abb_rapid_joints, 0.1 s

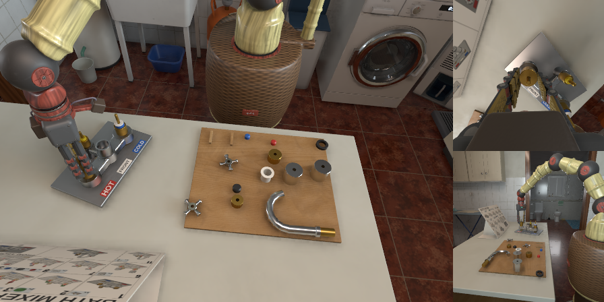R joints 38 31 27 67 -2 52 22, 584 -438 110, 2 -5 -100, -85 -52 1, 38. Torso joints 205. Camera 952 -96 686, -60 1 -80, -5 100 5
MoveAbsJ [37.7,30.7,27.1,67.0,-2.1,52.3,22.1], vmax, fine, tool0;
g_MoveTo 38.2;
Set_torso [204.9];

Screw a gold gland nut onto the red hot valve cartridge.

MoveAbsJ [37.8,30.8,27.3,67.0,-1.6,52.2,49.3], vmax, fine, tool0;
g_MoveTo 27.3;
